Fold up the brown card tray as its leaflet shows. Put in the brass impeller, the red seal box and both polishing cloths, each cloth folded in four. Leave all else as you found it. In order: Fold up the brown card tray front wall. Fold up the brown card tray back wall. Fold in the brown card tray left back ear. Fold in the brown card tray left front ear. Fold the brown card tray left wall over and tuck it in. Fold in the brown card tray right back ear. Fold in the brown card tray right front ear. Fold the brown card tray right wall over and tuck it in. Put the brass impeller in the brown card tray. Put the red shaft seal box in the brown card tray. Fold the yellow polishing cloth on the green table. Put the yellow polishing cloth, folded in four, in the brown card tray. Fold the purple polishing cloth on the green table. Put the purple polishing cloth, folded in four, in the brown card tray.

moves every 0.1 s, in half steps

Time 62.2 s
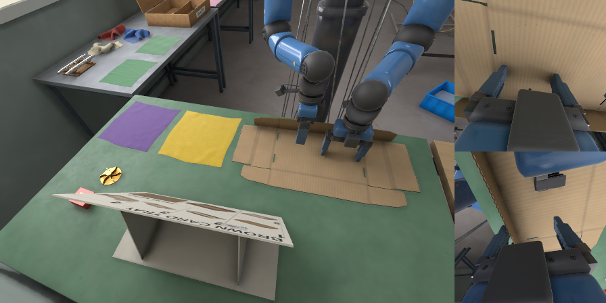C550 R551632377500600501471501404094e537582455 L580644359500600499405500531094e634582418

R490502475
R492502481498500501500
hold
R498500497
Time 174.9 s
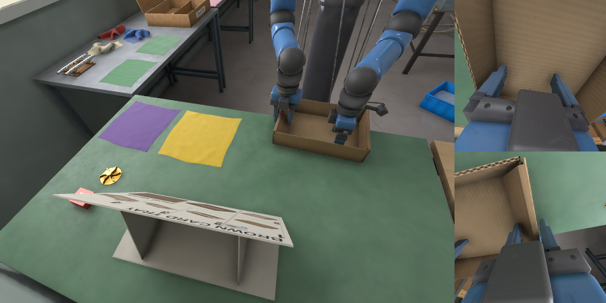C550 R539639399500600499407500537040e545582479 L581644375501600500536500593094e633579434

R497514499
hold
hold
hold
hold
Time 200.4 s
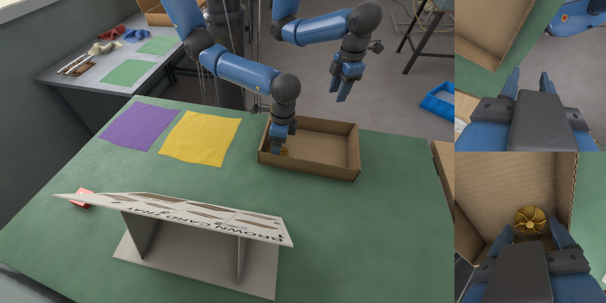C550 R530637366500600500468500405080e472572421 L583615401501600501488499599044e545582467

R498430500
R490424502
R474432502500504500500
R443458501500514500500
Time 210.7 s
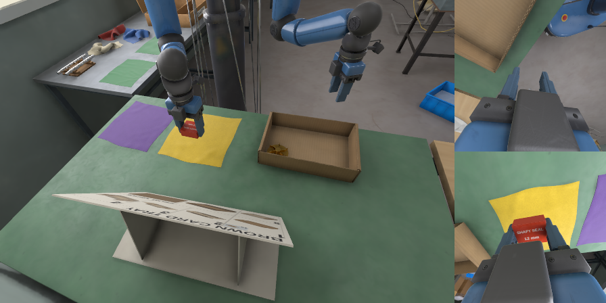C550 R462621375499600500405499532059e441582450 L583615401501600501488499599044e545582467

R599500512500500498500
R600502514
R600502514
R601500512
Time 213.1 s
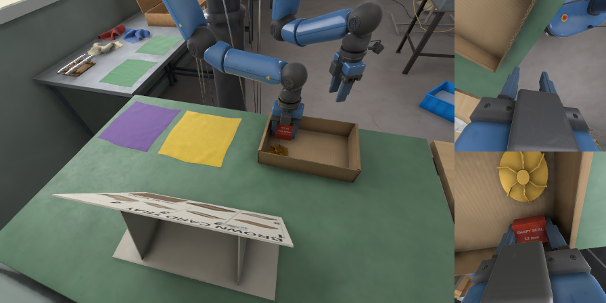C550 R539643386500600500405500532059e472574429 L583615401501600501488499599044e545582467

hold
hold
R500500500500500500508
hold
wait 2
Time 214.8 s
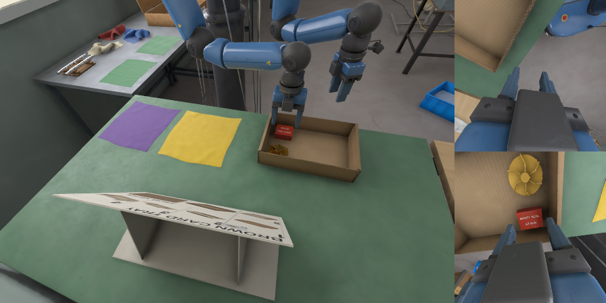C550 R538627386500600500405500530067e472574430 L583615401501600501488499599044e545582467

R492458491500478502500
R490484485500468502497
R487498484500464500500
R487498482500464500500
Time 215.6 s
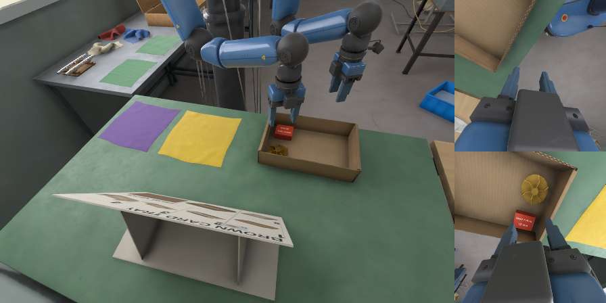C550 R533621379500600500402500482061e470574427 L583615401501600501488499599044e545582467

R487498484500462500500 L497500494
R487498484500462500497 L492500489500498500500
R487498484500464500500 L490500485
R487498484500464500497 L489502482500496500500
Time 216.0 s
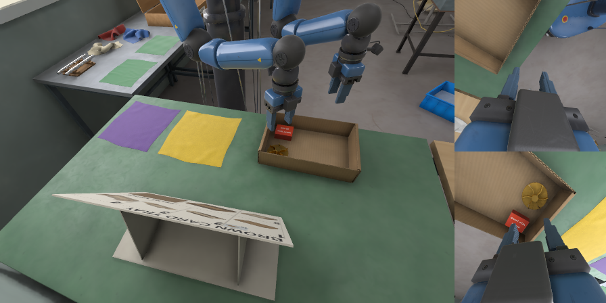C550 R531621376500600500411500455055e470574426 L581616399501600501488499599044e546582466

R485498484500464500500 L486502478
R485498484498464500497 L486502476500496500500
R487498484498464500500 L486502476500496500500
R487496484500464500497 L486502476498496500500
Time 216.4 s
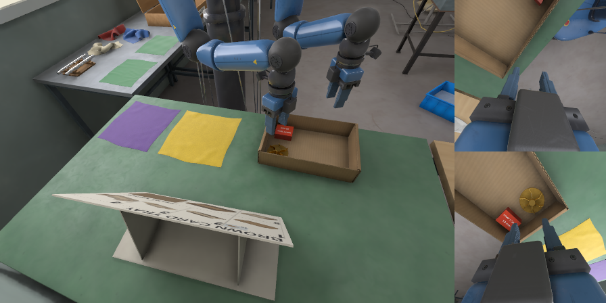C550 R528620372500600499427500432049e469574425 L578616394501600501484499599044e548582463

R487496484500464500500 L484502476498496500500
R487498484500462500500 L484500476500496500500
R487498484500462500500 L486500476500496500500
R487498484500464500500 L486502476500494502500
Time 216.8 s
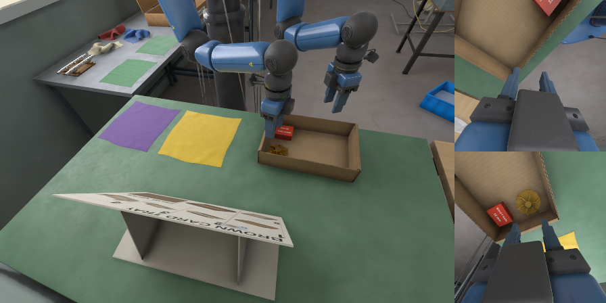C550 R525620368501600500449500414046e468574423 L575616389501600501481500598044e549582460

R487498484500464500500 L486502474
R487496484500464500497 L486502474498496500500
R487496484500464502497 L486502476498496500500
R487498484498464500497 L484502476500496500500
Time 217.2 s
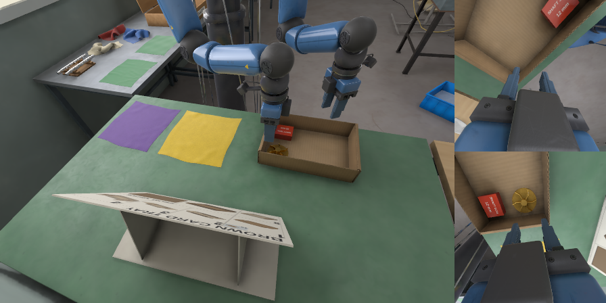C550 R522619365500600500474500403046e468573422 L572617383500600500478500598044e550582456

R487498484498464500497 L486500476500496500500
R485498484500464500500 L486500476498496500500
R487496484500464500500 L486502476498496500500
R487496484500464500500 L486502474500496500500
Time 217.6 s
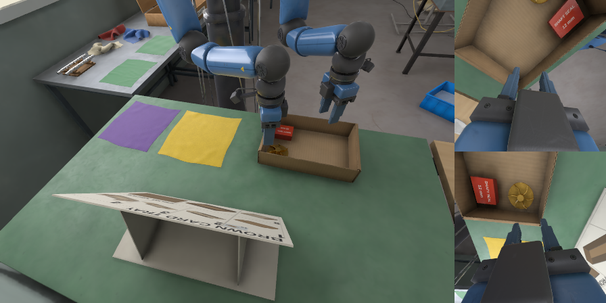C550 R519619361501600500502500400043e467573420 L569618378500600500475500597044e551581452

R488498486500466500500 L486502478500496500500
R490498487500470500500 L487502482500496500500
R492498489500476500500 L489500484
R493498493500482500500 L494500489500498500500
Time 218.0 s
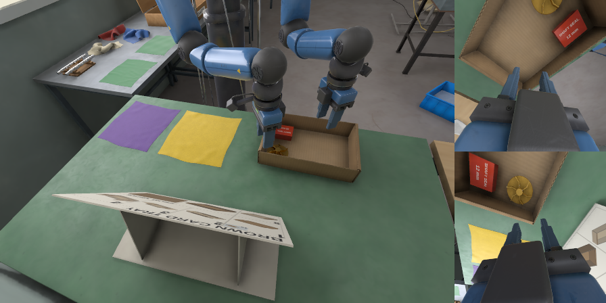C550 R517618358501600500524500403043e467573419 L566618373500600500472500596044e551581449

L497500494
hold
R500500500
hold
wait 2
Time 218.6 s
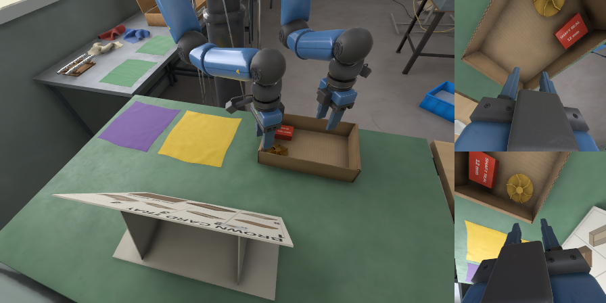C550 R517618358501600500528500404043e466573419 L566618372500600500472500596044e551581448

B499499497
B495498488
B489496474
B484494461
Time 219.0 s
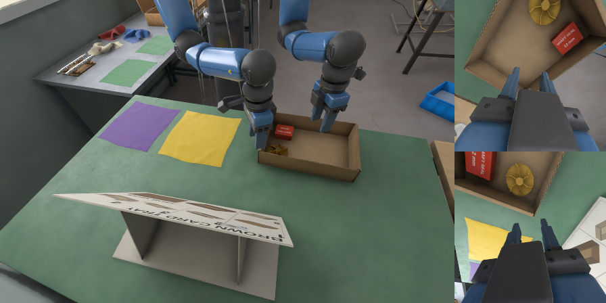C550 R509619359500600500523500403043e463573422 L559619371500600500477500597044e549581448

B479492450
B475491441
B472490433
B471490428
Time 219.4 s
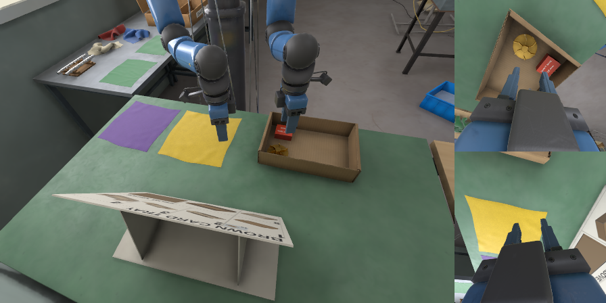C550 R482618369501600500504500400043e450573438 L533618372501600500496500600044e539581449

B470490426
B470490427
B471490429
B473490435
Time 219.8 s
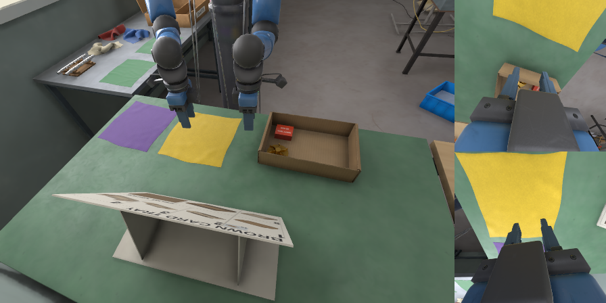C550 R453618387501600500482500402043e437573461 L504618378501600500518500598044e526581452

B477491443
B481493452
B486495463
B491497477
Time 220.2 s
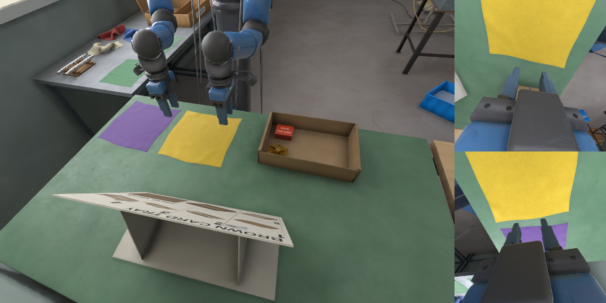C550 R438618401501600499469500405043e431573478 L487618385501600500531500595044e518581456

B496498490
hold
hold
hold
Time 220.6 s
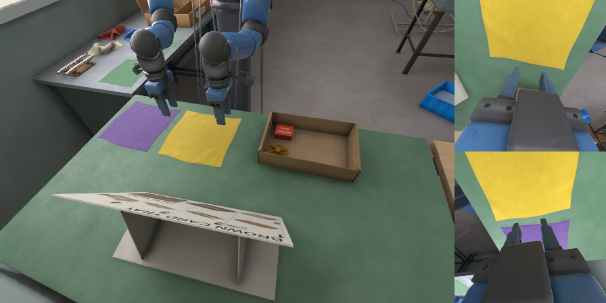C550 R438618401501600500468500405043e431573480 L486618385501600500531500595044e517581456

hold
hold
hold
hold
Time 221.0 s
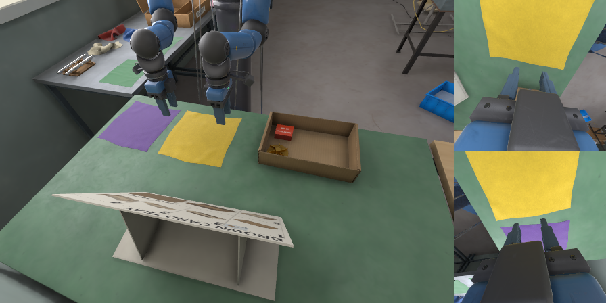C550 R437618402501600500468500405043e431573480 L486618386500600500531500595044e517581456

hold
R497532500 L500516500
R496564499 L499534499
R494578500 L499554499
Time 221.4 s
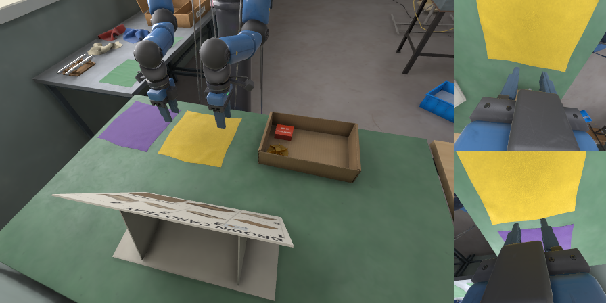C550 R437627401501600500468500405043e431573481 L486623385501600500531500595044e517581457

R494576500 L499570499
R494576500 L499578499
R496570499 L497576497
R497542500 L499560499
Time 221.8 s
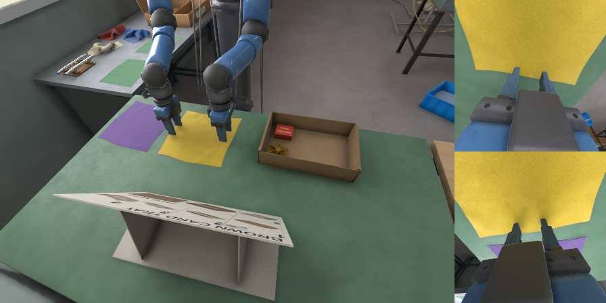C550 R436643401501600500468500405043e430573480 L486640385501600500531499595044e518581458

L499540499
L500520500
hold
hold
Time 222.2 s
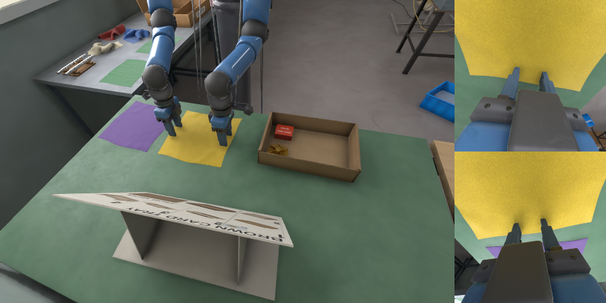C550 R436644401501600500468500405043e430573480 L486644385501600500531500595044e518581458

hold
L500500500
R500502500 L500502500
R500506500
R500506500 L500504500
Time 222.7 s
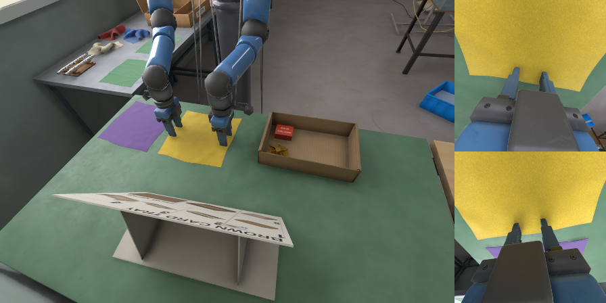C550 R436644401500600500468500405043e430573480 L486644385500600500531500595044e518581458

R500508500501500501495 L500506500501500501495
hold
R500506500
L500506500500500500497
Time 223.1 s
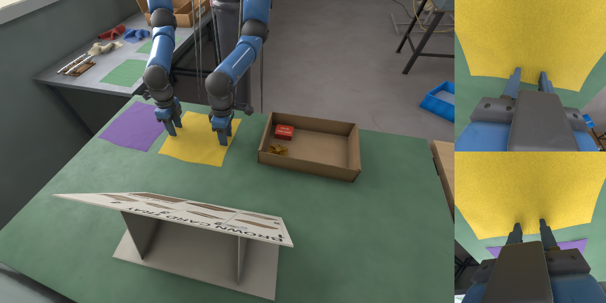C550 R436644401500600500468500405038e430572480 L486644385500600500532500595037e518581458

R500506500500500500497
hold
R501506501500500500495 L500506500500500500495
hold
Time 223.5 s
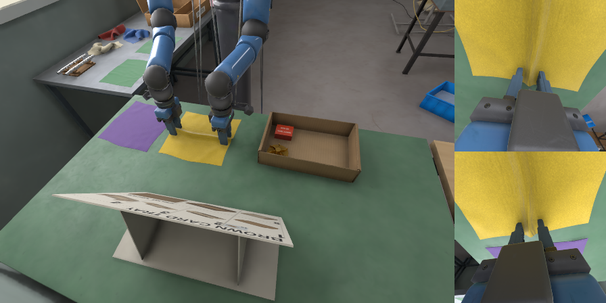C550 R436644401499600500468500405031e431572480 L486644385500600499532501595032e518581458

R500506500501500499497 L500504500501500501497
hold
R500506500500500500495 L500506500500500500495
hold
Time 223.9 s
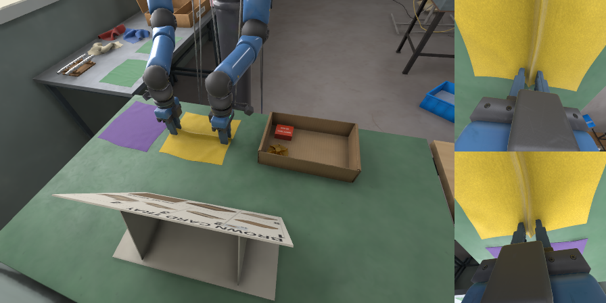C550 R436644401500600500468500405023e430572480 L486644385500600499532500595024e518581458

L500506500500500500497
hold
R500506500501500499495 L500506500503500500495
hold
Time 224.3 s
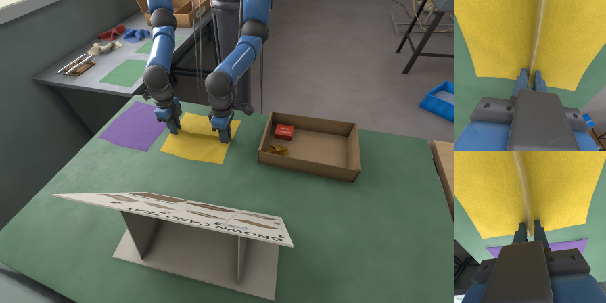C550 R436644401500600500468500405018e430572480 L486644385500600500532500595017e518581458

R500508500500500500497 L500506500500500500497
hold
R500506503500500500495 L500506500500500500496
hold
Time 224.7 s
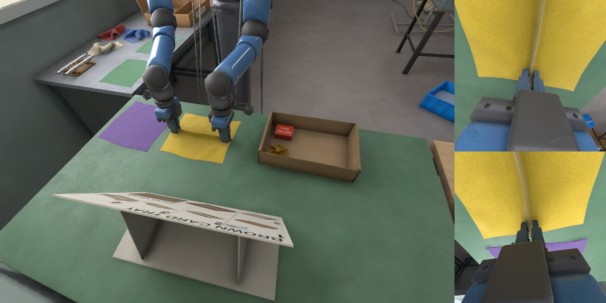C550 R436644401500600500468499405011e430573480 L486644385500600500532500595010e518581458

R500508500501500499497 L500508500501500501497
hold
R500508500500500500497 L500506500500500500497
hold
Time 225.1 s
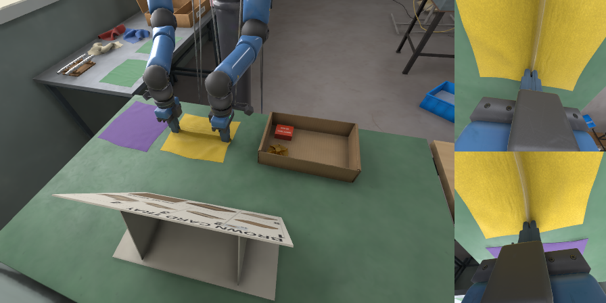C550 R436644401500600500468500405003e430572480 L486644385500600499532501595002e518581458

hold
hold
R500506500 L500508500
L500508500503500500504
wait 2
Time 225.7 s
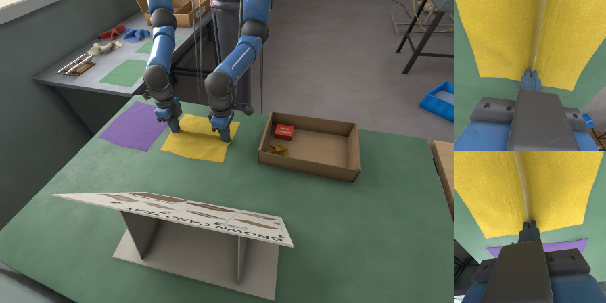C550 R436644401500600500468500405002e430573480 L486644385500600500532500595002e518581457

L501506501500500500500
hold
hold
R499496499 L501496501
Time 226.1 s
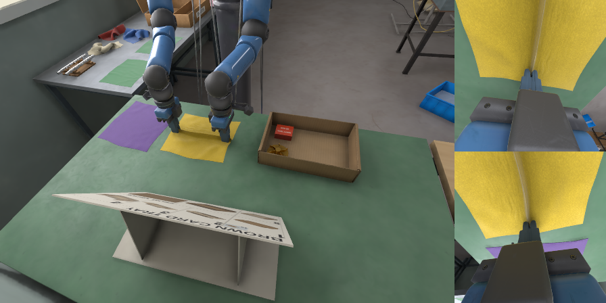C550 R436644401500600500468500405002e430573480 L486644385500600500532500595002e518581458

R499484499 L500484503
R499470499 L500470500
R499460501 L500460500
R500452503 L500452500
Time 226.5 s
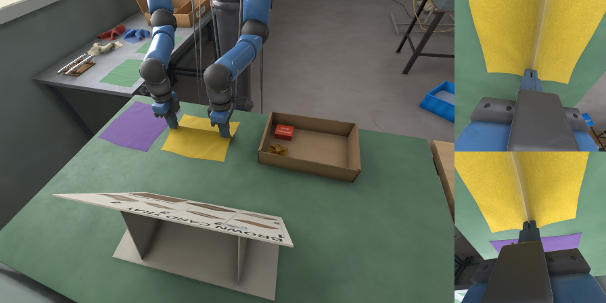C550 R436637401500600500468500405002e430573481 L486637385500600500532500595002e518581458

R500448500 L499448499
R497446494 L499446496
R496446490 L497446491
R496448484 L495448486
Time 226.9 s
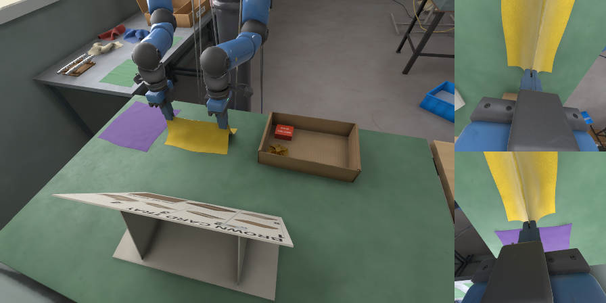C550 R435625400500600500468500405002e430573480 L485625384500600500532500595002e517581456

R493450479 L493448479
R491452470 L491454470
R486460463 L487460460
R484470454 L485470456
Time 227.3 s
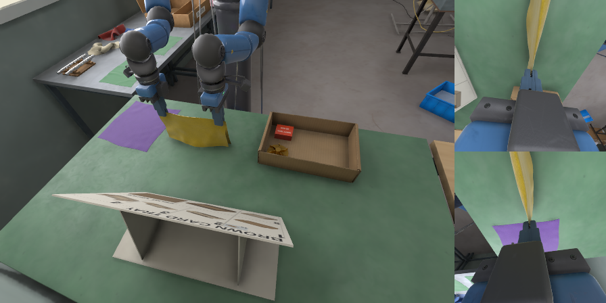C550 R433615393500600500468500405002e430569473 L483615376500600500532500595002e514579448

R484480452 L484480454
R485488456 L485490456
R486494463 L488494462
R491498473 L491498473
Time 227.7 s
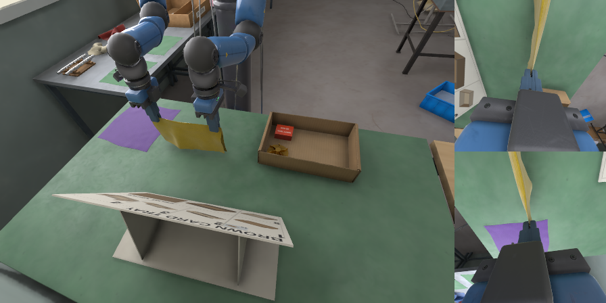C550 R430613383500600500468500405002e429563464 L480613367500600500532500595002e510576439

R495498483 L493498484
L496498493
hold
hold
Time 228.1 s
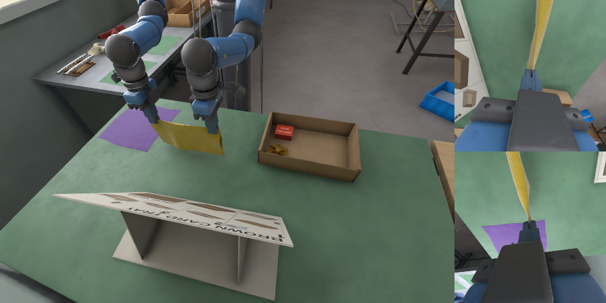C550 R429613382500600500468500405002e428561462 L479613366500600500532500595002e509575437

R500500500 L501500501
hold
hold
L500500500
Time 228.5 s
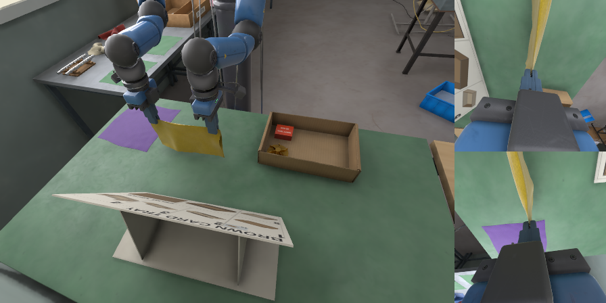C550 R429613382500600500468500405002e428561462 L479613366500600500532500595002e509575437

hold
hold
hold
hold
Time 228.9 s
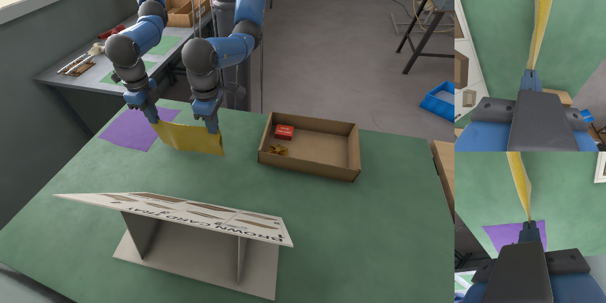C550 R429613382500600500468500405002e428561462 L479613366500600500532500595002e509575437

hold
hold
hold
hold
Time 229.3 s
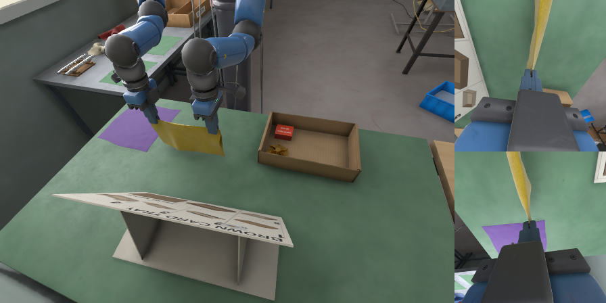C550 R429613382500600500468500405002e428561462 L479613366500600500532500595002e509575437

hold
R501508504 L501508504
R503518511 L504518510
R507526521496500501500 L508526520494500503500
R509528527489500503500 L509528527487500504500
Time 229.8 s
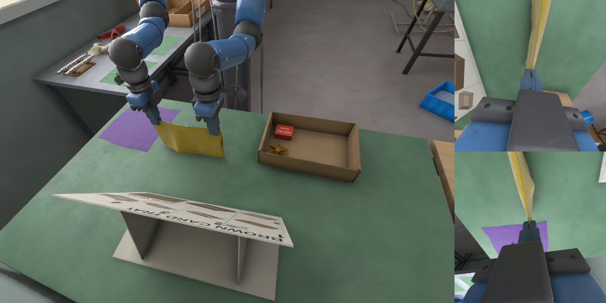C550 R430617384500600499468499405002e429563465 L480617368499600499532501595002e511577440

R512534536486500505500 L512534536484500504500
R513538540484500507500 L515538541483500505500
R515542544481500507500 L515542544481500507500
R515542544481500507500 L515542544481500507500
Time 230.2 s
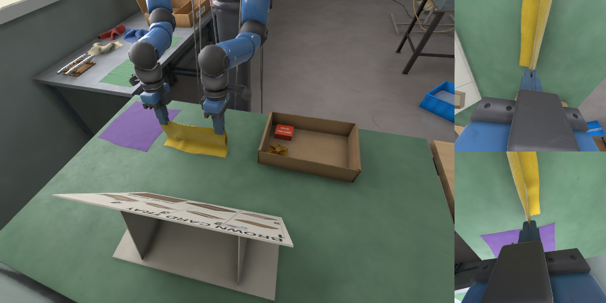C550 R433625393495599487469486406002e430573480 L483625376496599486531515594002e517581456

R515544544483500505500 L515542544483500505500
R515544544483500505500 L515542544483500505500
R515542544481500507500 L515542544483500505500
R513538543483500505500 L515540541483500505500
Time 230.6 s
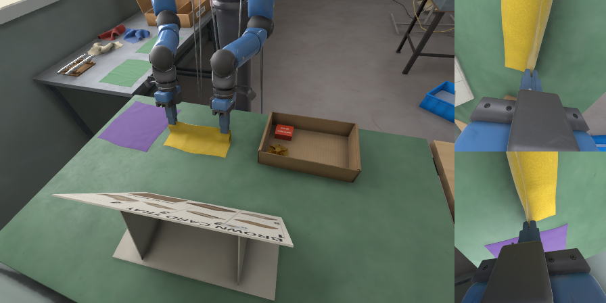C550 R436635402491596473470472409002e431579497 L486635386492596474531528591002e525582474

R512534538484500504500 L514534537484500507500
R511530534487500504500 L512528536486500505500
R511524528491500503500 L509522530
R507516521 L507516521
